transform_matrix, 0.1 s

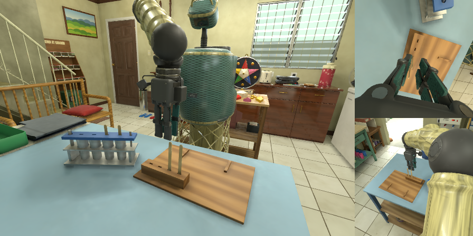R 808 180 170, 0 -3 -100, -100 2 0, 22. Camera 1193 415 363, -84 -44 -32, -47 88 1
matrix: -0.018 -1.000 0.004 0.808 -0.999 0.018 -0.032 0.180 0.032 -0.005 -0.999 0.170; gripper: 0.022

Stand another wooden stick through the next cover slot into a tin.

matrix: -0.016 -1.000 0.004 0.808 -0.999 0.015 -0.031 0.179 0.031 -0.004 -1.000 0.167
